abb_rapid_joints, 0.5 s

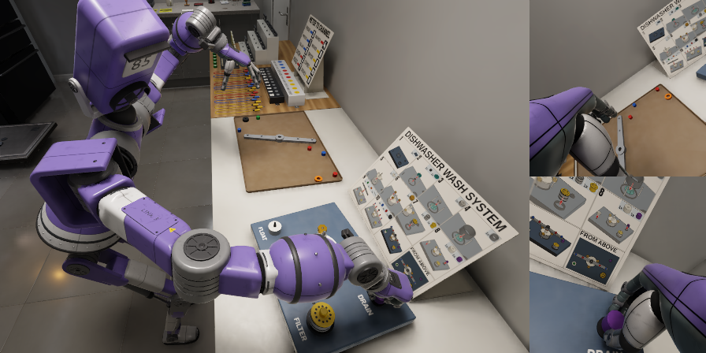R joints 117 51 -101 55 87 -44 21, 682 -422 68, 1 5 -100, 98 -20 0, 20, tips 15 28 124, 24 63 126, 6 63 125, -10 43 56. L joints 146 69 -75 126 91 -97 56, 419 238 333, 0 0 -100, -100 0 0, 96, tips 15 12 123, 21 -106 124, 4 -106 125, -13 -107 122. Torso joints 407. Base. Camera 359 -679 730, 11 74 -66, 99 -16 -1
T_ROB_R: MoveAbsJ [117.2,50.8,-101.3,55.3,86.6,-43.7,21.0], vmax, fine, tool0;
T_ROB_R: g_MoveTo 20.4;
T_ROB_R: Set_thumb [15.4,27.6,124.4];
T_ROB_R: Set_index [23.8,63.5,125.8];
T_ROB_R: Set_middle [6.4,62.7,124.8];
T_ROB_R: Set_ring [-9.9,43.0,55.6];
T_ROB_L: MoveAbsJ [145.8,69.1,-75.2,125.5,90.9,-96.9,56.1], vmax, fine, tool0;
T_ROB_L: g_MoveTo 96.0;
T_ROB_L: Set_thumb [15.1,12.0,123.1];
T_ROB_L: Set_index [21.1,-105.7,124.2];
T_ROB_L: Set_middle [4.0,-106.2,125.3];
T_ROB_L: Set_ring [-12.5,-106.9,121.6];
Set_torso [407.0];
Set_base [0.0,0.0,0.0];

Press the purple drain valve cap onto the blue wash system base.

T_ROB_R: MoveAbsJ [116.8,50.8,-101.2,55.2,86.5,-43.4,21.2], vmax, fine, tool0;
T_ROB_R: g_MoveTo 5.6;
T_ROB_R: Set_thumb [16.8,39.7,121.3];
T_ROB_R: Set_index [22.5,55.6,123.7];
T_ROB_R: Set_middle [6.2,57.9,122.9];
T_ROB_R: Set_ring [-9.9,42.2,56.1];
Set_base [0.0,0.1,0.0];
